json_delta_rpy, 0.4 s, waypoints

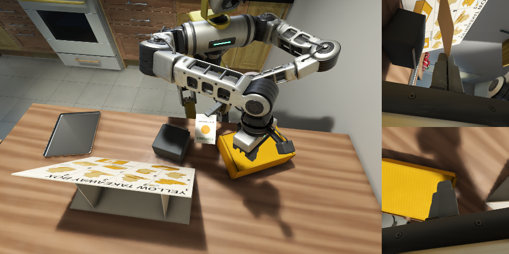R 589 -86 201, 25 12 -96, 43 -90 0, 0. L 372 -139 139, 46 -89 -2, 3 -1 100, 0. Base. Camera 725 -311 660, -51 15 -85, 27 96 1

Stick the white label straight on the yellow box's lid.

{"right": {"position": {"x": -0.8, "y": 1.7, "z": -2.8}, "rotation": {"roll": 0.0, "pitch": 0.1, "yaw": -0.5}}, "left": {"position": {"x": 60.1, "y": 97.9, "z": 0.7}, "rotation": {"roll": 0.7, "pitch": 1.5, "yaw": 16.0}}}
